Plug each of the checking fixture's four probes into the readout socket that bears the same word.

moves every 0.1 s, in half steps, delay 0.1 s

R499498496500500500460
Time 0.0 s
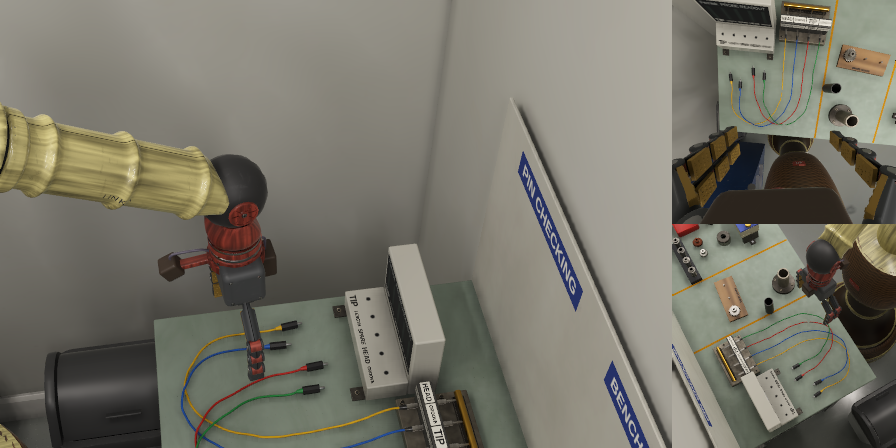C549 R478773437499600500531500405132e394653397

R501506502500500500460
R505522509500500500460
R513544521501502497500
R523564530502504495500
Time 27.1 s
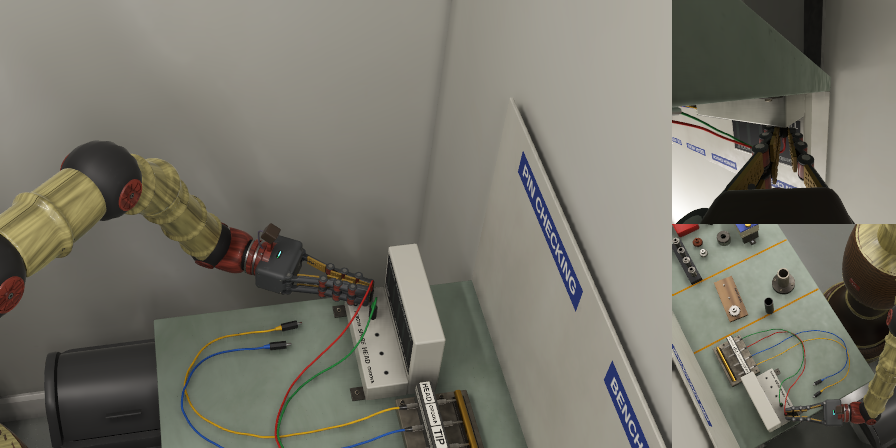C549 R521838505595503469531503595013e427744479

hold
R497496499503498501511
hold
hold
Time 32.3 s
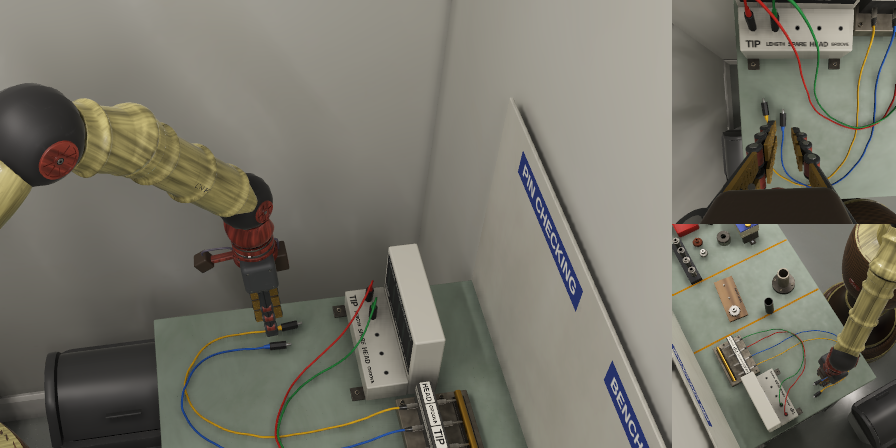C549 R483833484510599498519496402024e424684437

R499514496
hold
R497496497500500500500
hold
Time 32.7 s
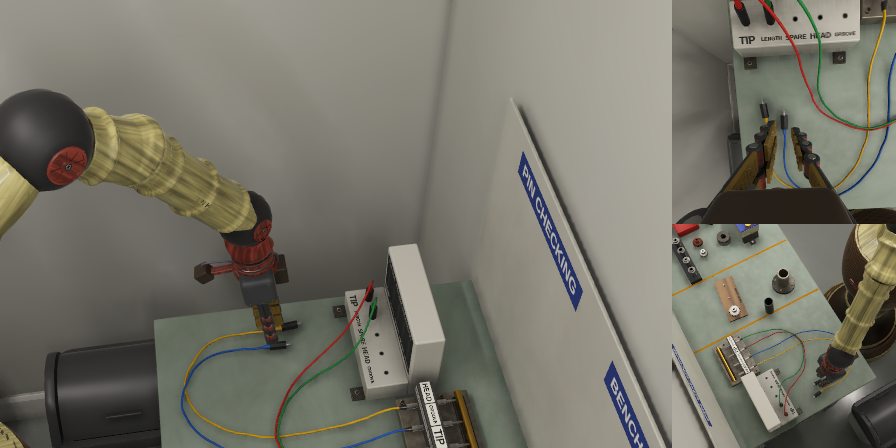C549 R483837484511599501516500401024e426686437

R497502499
R497512499
R499524496501502502500
R499536496
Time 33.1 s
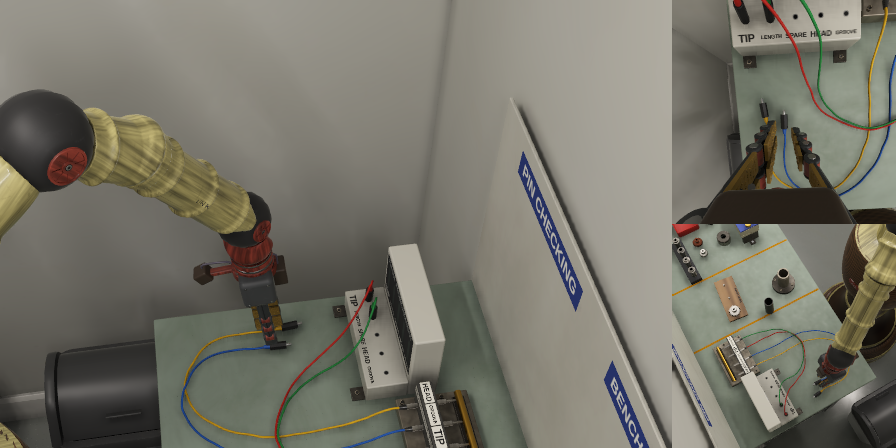C549 R482839484510599501516500401024e426687438

R499536498
R497530499
R497518499
R499508496
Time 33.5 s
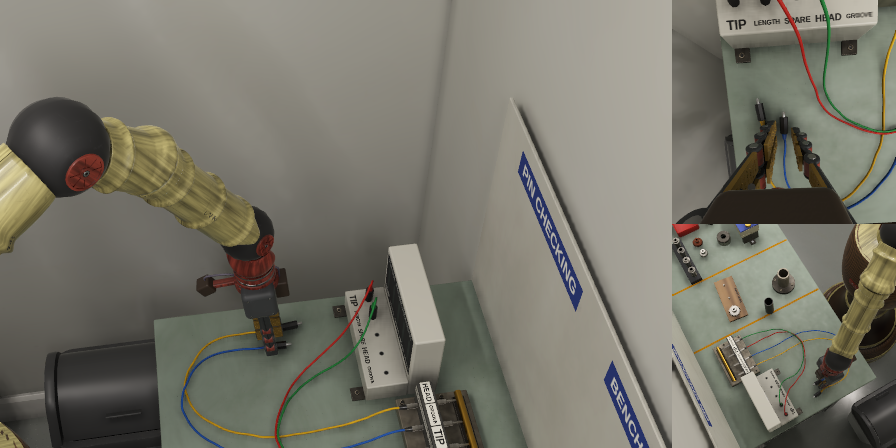C549 R482847484509600501515500401024e430692441

R499502496
hold
hold
R499498498500500500476
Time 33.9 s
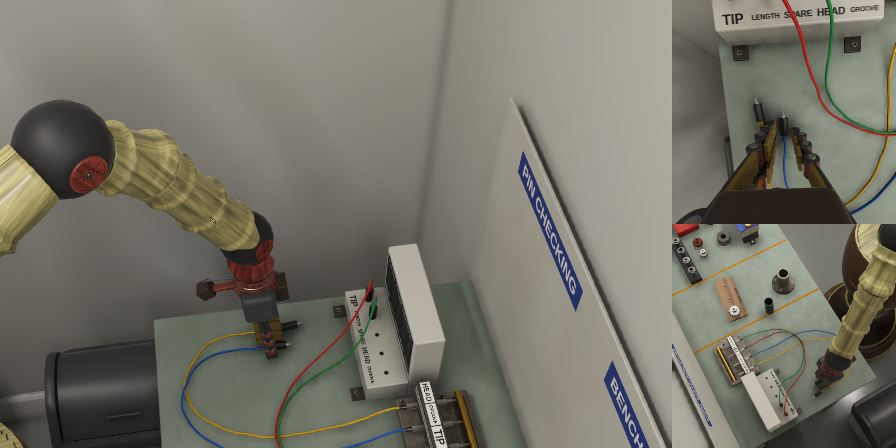C549 R482848484510600501515500401024e430693441

hold
hold
hold
hold
hold
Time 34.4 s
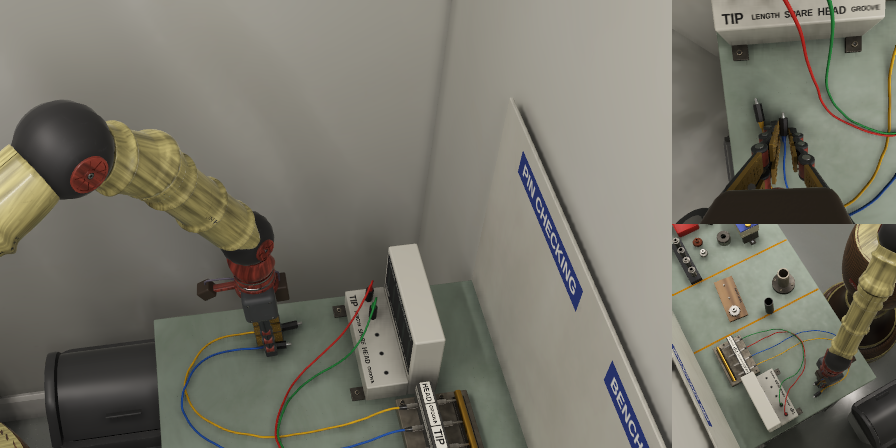C549 R482848484509600501515500401014e430693441

hold
hold
hold
hold
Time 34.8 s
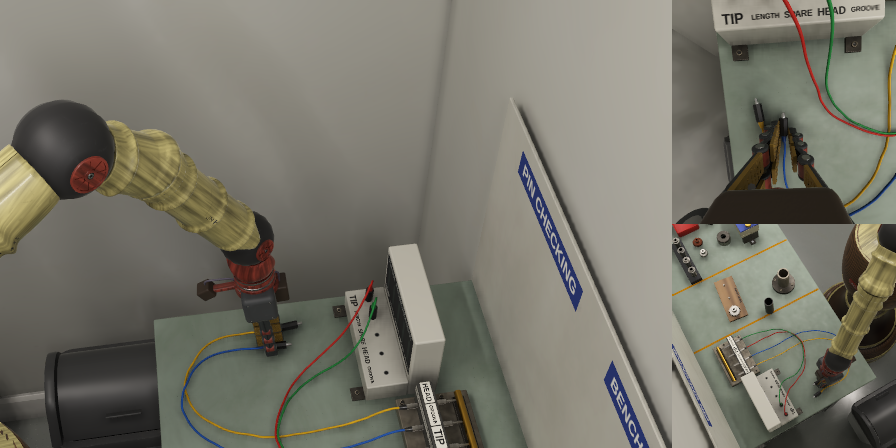C549 R482848484510600501515500401012e430693441

R497474499497498499500
R499454498494494500500
R501444497485486501500
R501448496475478502500
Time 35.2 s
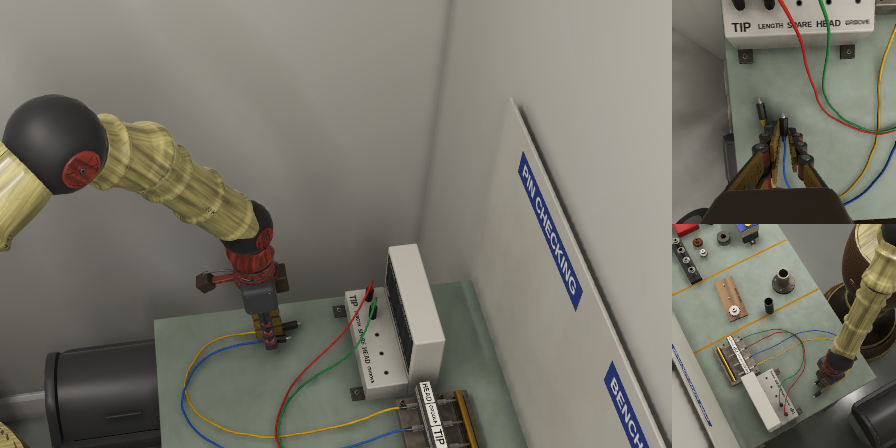C549 R482843484510600498518497402012e428690440

R505452496471474501500
R505456496471472501500
R506460494471472501500
R508462493469472502500
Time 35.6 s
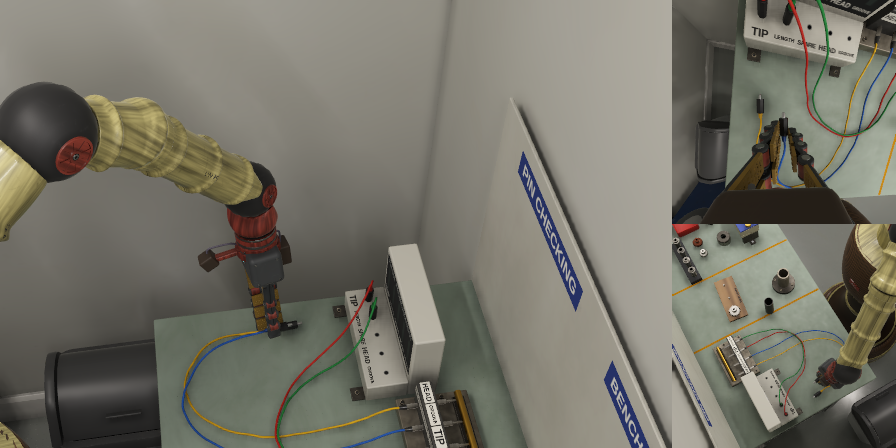C549 R483833484510598481537478410012e426688443

R512462492469472502500
R513466489471474501500
R514468491471474501500
R514472487471472501500
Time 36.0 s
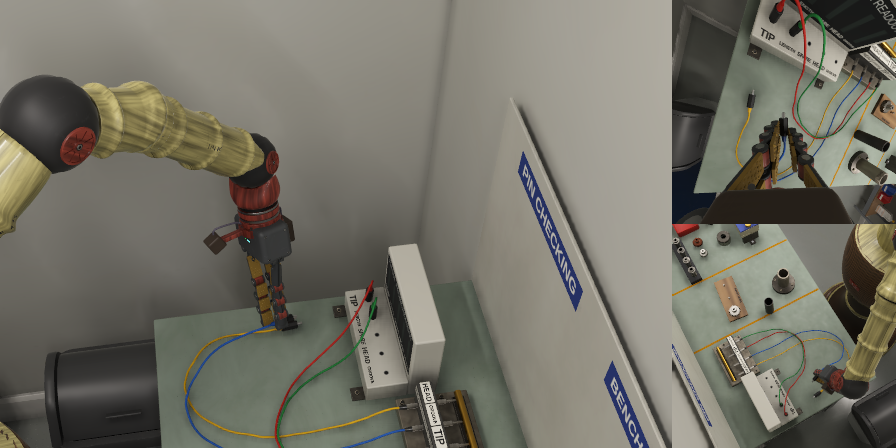C549 R486826483514592462554461425012e425690448

R519472487471472501500
R520474485471472501500
R523476486471472501500
R523478486471472501500
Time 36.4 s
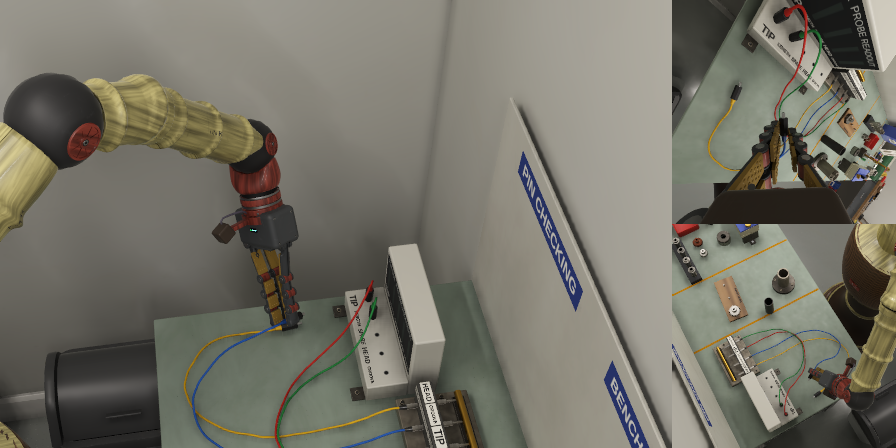C549 R490821480522582447568449448012e425694453

R525480485471472501500
R526482483471472501500
R528484482470474500500
R528486482470472500500
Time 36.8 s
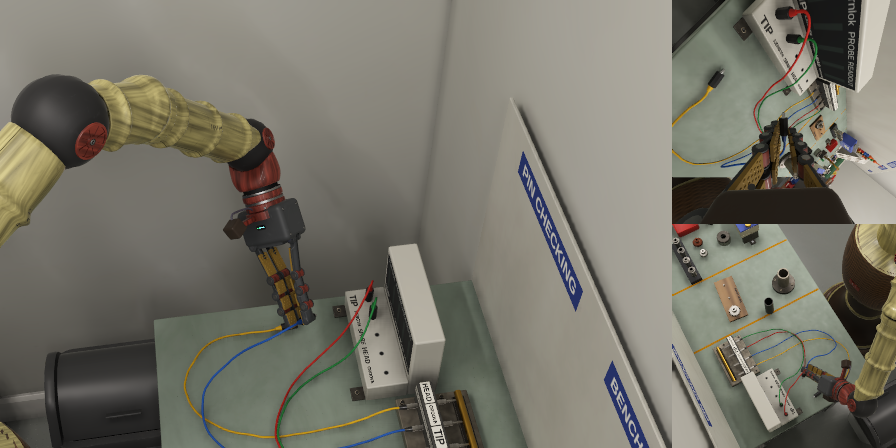C549 R496818477532571437578442475012e425697457

R528488484471472501500
R530490483471472501500
R530492483471472501500
R530492483471472501500
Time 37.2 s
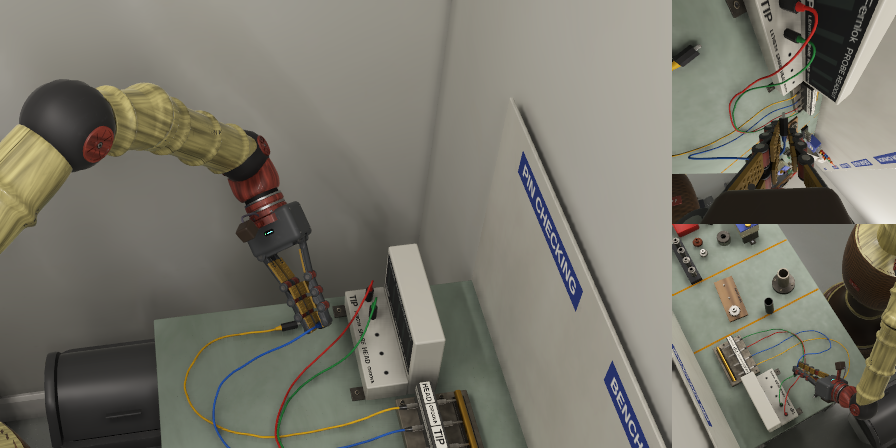C549 R503816474545557431581441504012e426702460

R528494484473472501500
R528496484473472501500
R529498486471472501500
R529498486471472501500
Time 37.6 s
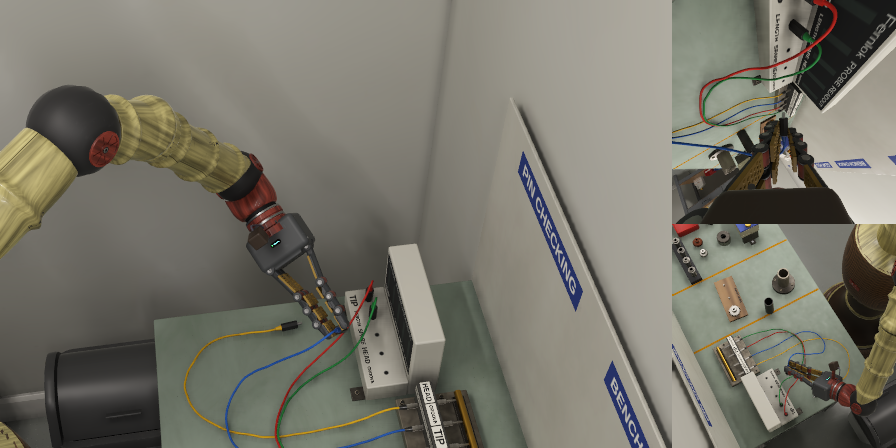C549 R510816471560541431577447535012e427707462

R527500487471472501500
R525502487471472501500
R524504490471472501500
R524506490473472501500
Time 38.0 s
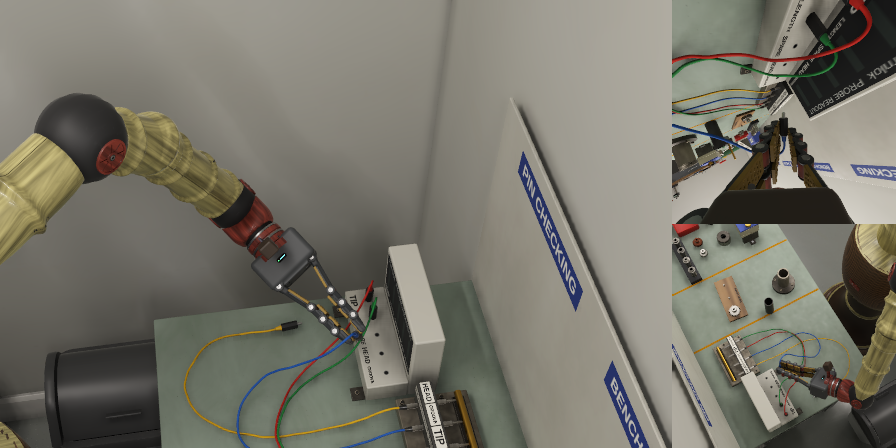C549 R516817469573528437568459561012e428710463

R522508490473472501500
R520510491471472501500
R519510494471472501500
R516512492471472501500
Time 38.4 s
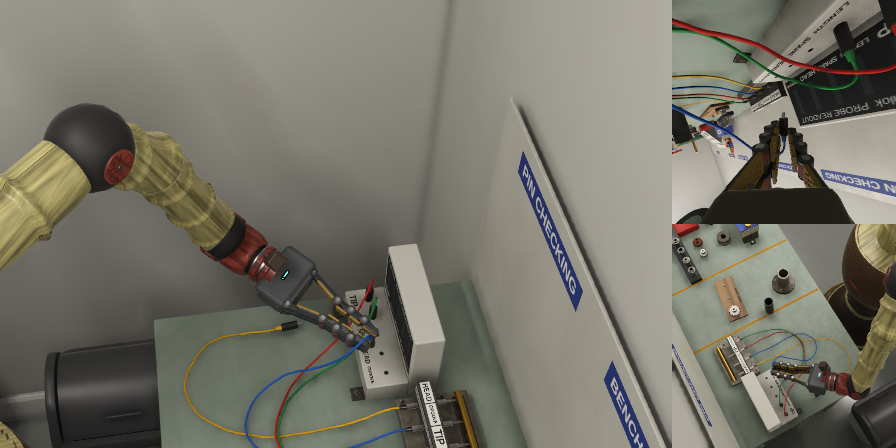C549 R521819468583519447556473578012e430713462

R515514495471472501500
R515516495473472501500
R513522495473474501500
R513530495475476502500
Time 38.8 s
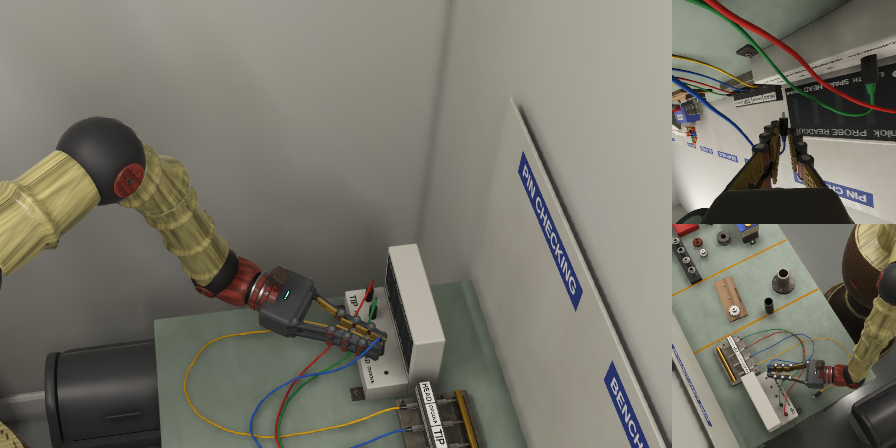C549 R524823467592510462539492592012e433718461

R512538498484484501500
R510540499
R506526500
hold
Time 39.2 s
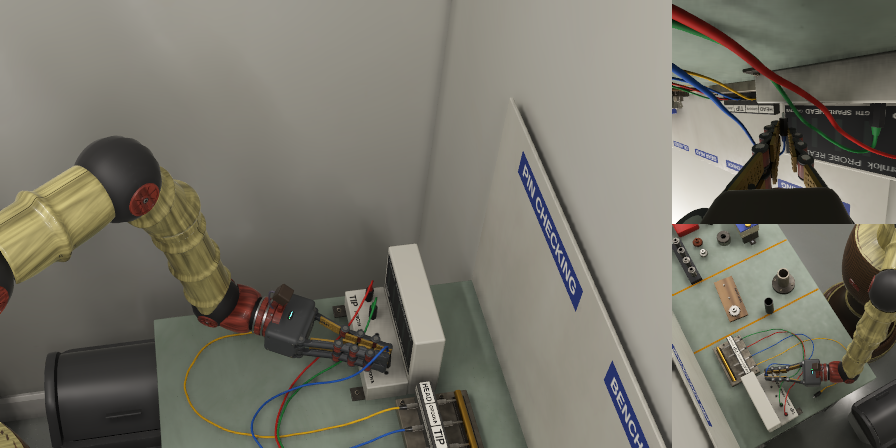C549 R527832467595508470530502595012e437725461

Re511498509
hold
hold
R501502497501500502500
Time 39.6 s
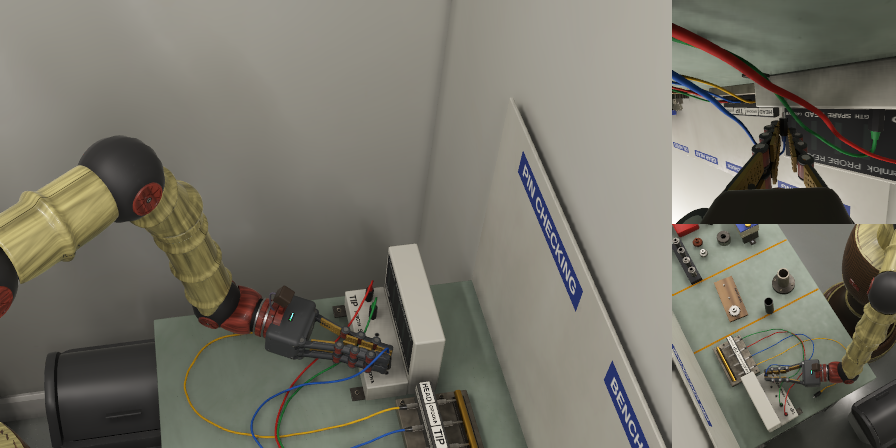C549 R527832467595508470530501595012e438726462

R501506497501500504500
R499508498
R497508499501500502500
R497508497
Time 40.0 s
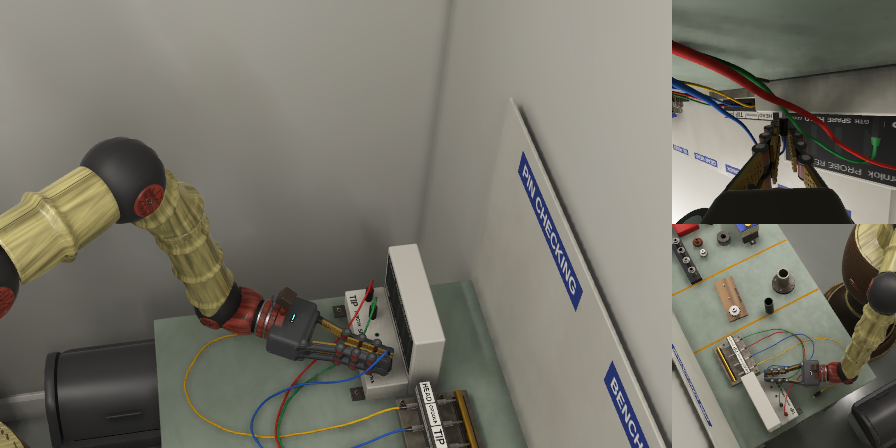C549 R527834467595510470530501595012e438727462

R497510497
R499514496501500502500
R499518498
R499522498501498504500
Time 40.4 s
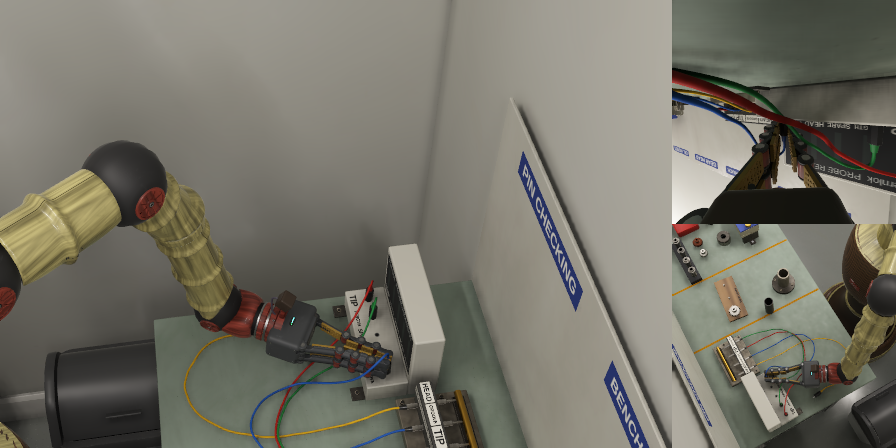C549 R527836467595510470530501595012e438729463

R499526496502498506500
hold
R499520496
R499512496501500504500
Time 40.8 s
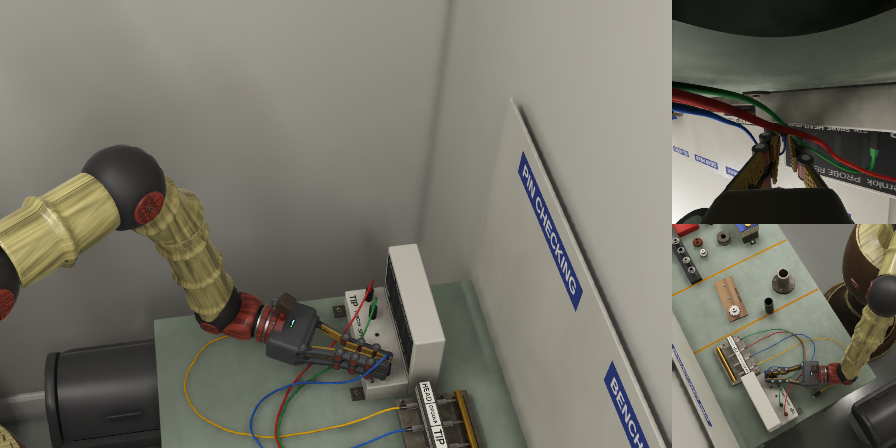C549 R527837467595509470530501595013e439731463

R499504496
R499498496501500502500
R497496497
hold
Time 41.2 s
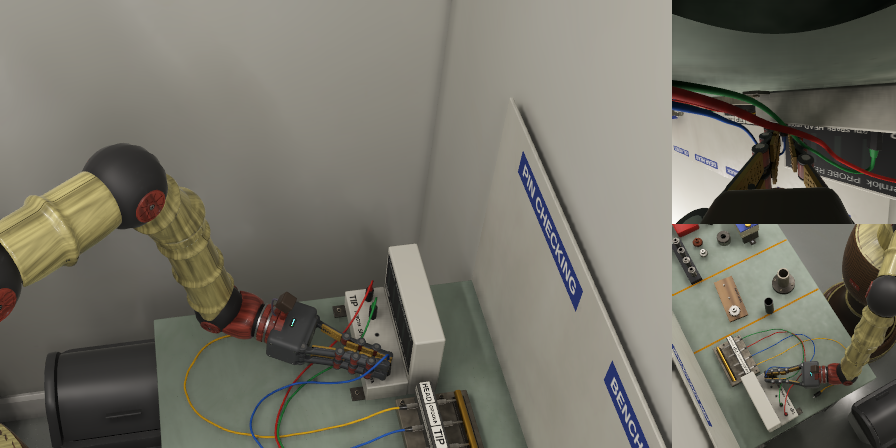C549 R527837467595510469531502595012e439730463

hold
R499494496502498499512
hold
R499494496501500502500
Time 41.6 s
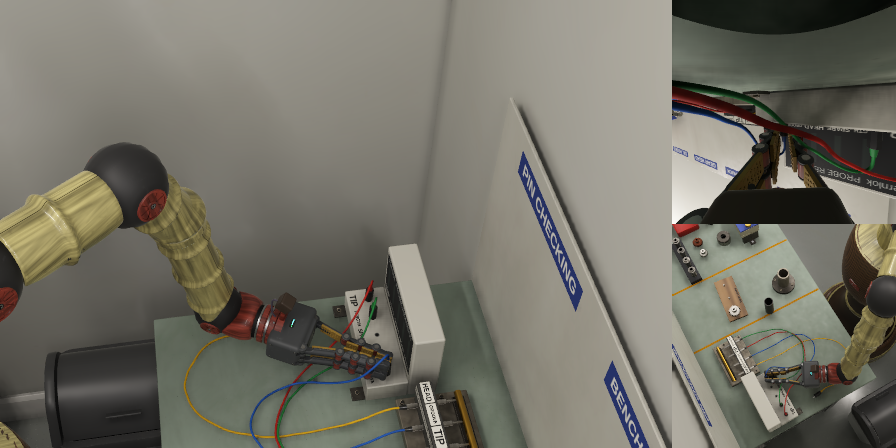C549 R527837467595510470530501595012e439730463

hold
hold
R497498499
R490496501502502499500
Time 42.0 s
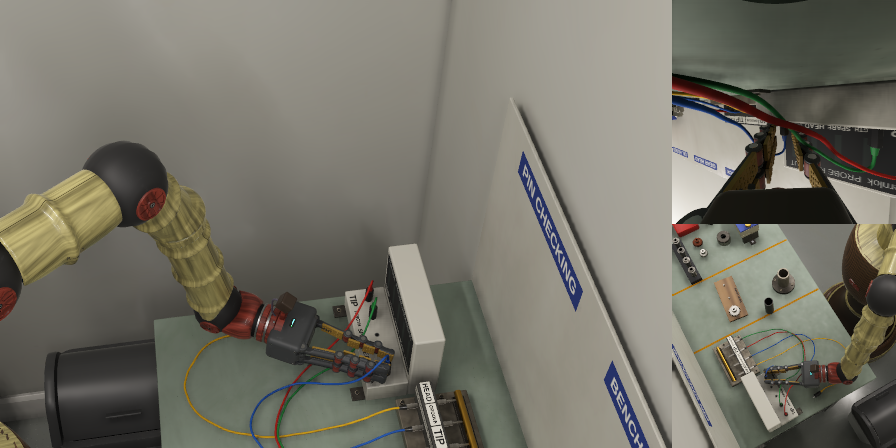C549 R527837467595511470530501595025e439729463

R477490506504504499500
R467486509513510500500
R468484511521520499500
R472482512527526499500
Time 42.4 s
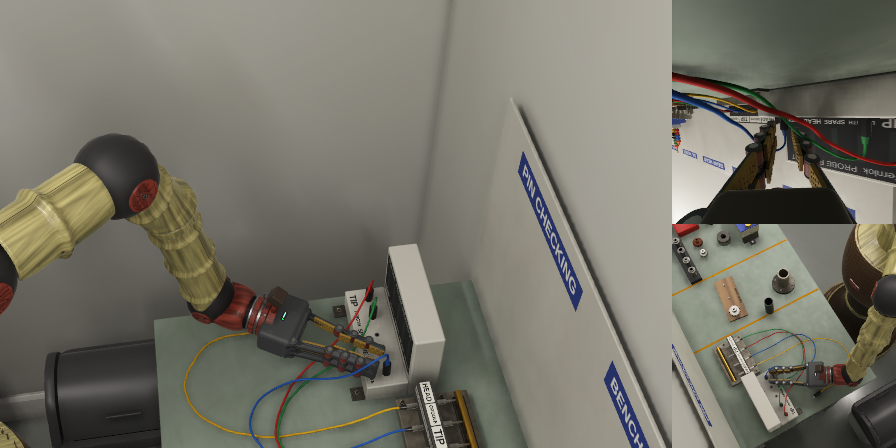C549 R522836469593512466535495594025e436727464

R476482510530528500500
R476480510530528500500
R476480510530528500500
R475480513528528501500
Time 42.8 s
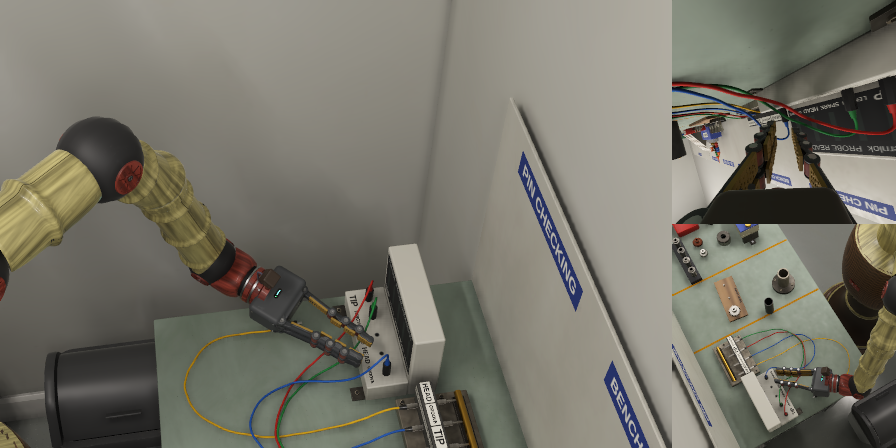C549 R517832472585521451553477582025e431723467

R475480515528528501500
R474480515530528500500
R473480513530528500500
R474478515530528500500
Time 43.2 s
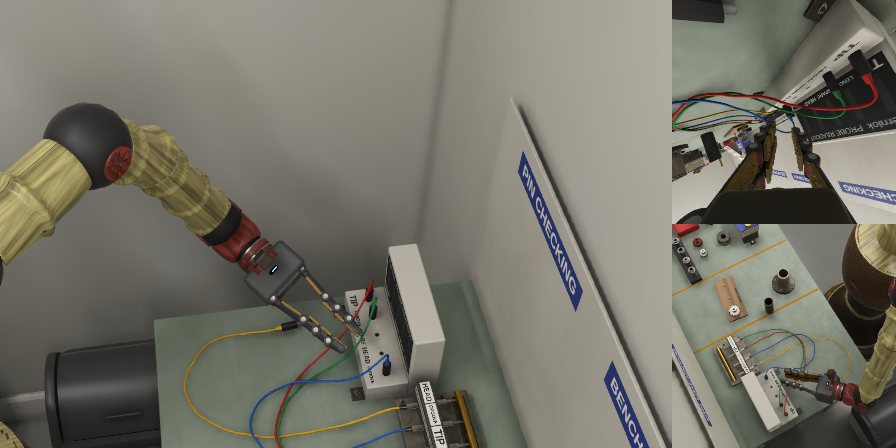C549 R512829476574532440568461563025e428718468

R474480515528528501500
R474480517530528500500
R474480515530528500500
R474482515530528500500
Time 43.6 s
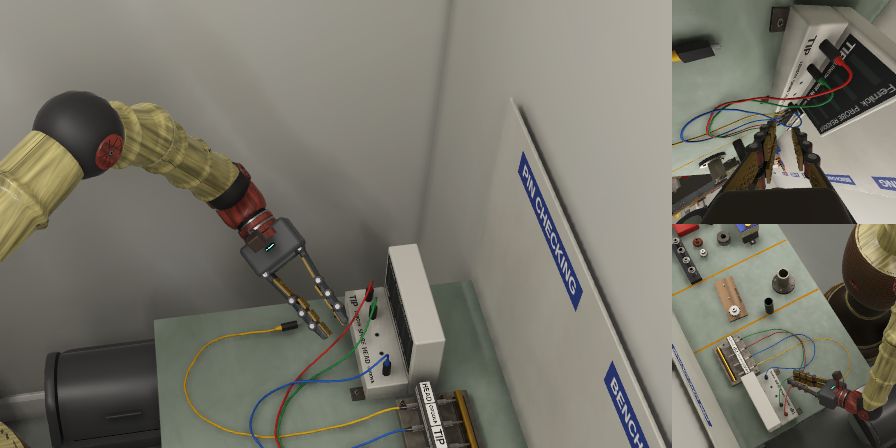C549 R507826480561546435578450538025e426713468

R474484517530528500500
R474486517528528501500
R474486515528526501500
R474486517530526500500
